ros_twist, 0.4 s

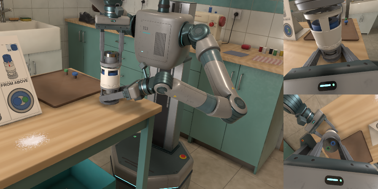R 570 60 188, 0 0 -100, 72 -70 0, 59. L 572 53 26, 17 -90 -41, -98 -18 0, 83. Base. Camera 1387 708 473, -79 -47 -38, -54 84 8

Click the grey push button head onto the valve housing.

right_twist: {linear: {x: 0.000, y: -0.001, z: -0.046}, angular: {x: 0.00, y: 0.00, z: 0.00}}
right_gripper: {position: 0.049}
left_twist: {linear: {x: -0.001, y: 0.000, z: 0.001}, angular: {x: 0.00, y: 0.00, z: 0.00}}
left_gripper: {position: 0.073}
cmd_vel: {linear: {x: 0.000, y: 0.000}, angular: {z: 0.000}}
